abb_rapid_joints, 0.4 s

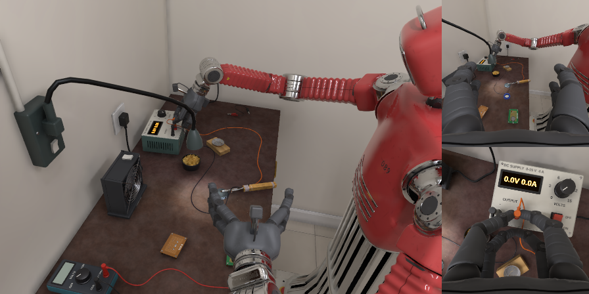R joints 69 36 -49 77 -123 80 -79, 718 -276 874, 45 13 -89, 29 -96 0, 3, tips 19 -6 145, 18 13 146, -18 4 145, -18 -5 145. L joints 27 33 24 116 -60 94 -124, 413 255 1091, 14 -99 -10, -99 -14 1, 126, tips 18 74 147, 18 -74 147, -18 -74 147, -18 74 147. Torso joints 356. Camera 411 705 1553, 12 -78 -61, -98 -19 6
T_ROB_R: MoveAbsJ [68.7,36.5,-48.6,77.2,-123.4,79.7,-78.9], vmax, fine, tool0;
T_ROB_R: g_MoveTo 3.3;
T_ROB_R: Set_thumb [18.9,-6.1,144.7];
T_ROB_R: Set_index [18.4,13.2,145.7];
T_ROB_R: Set_middle [-18.4,4.0,145.0];
T_ROB_R: Set_ring [-18.4,-4.8,144.8];
T_ROB_L: MoveAbsJ [26.8,33.4,23.9,116.1,-59.8,93.7,-124.5], vmax, fine, tool0;
T_ROB_L: g_MoveTo 126.1;
T_ROB_L: Set_thumb [18.4,74.0,146.6];
T_ROB_L: Set_index [18.4,-74.1,146.5];
T_ROB_L: Set_middle [-18.4,-74.1,146.5];
T_ROB_L: Set_ring [-18.4,74.1,146.5];
Set_torso [356.0];

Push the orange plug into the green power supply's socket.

T_ROB_R: MoveAbsJ [69.2,36.2,-48.9,76.4,-122.9,80.6,-79.2], vmax, fine, tool0;
T_ROB_R: g_MoveTo 0.0;
T_ROB_R: Set_thumb [18.5,27.4,119.9];
T_ROB_R: Set_index [19.4,-36.8,105.8];
T_ROB_R: Set_middle [-18.4,-40.8,103.2];
T_ROB_R: Set_ring [-18.4,39.8,104.0];
T_ROB_L: MoveAbsJ [26.9,33.5,23.8,116.1,-59.8,93.7,-124.4], vmax, fine, tool0;
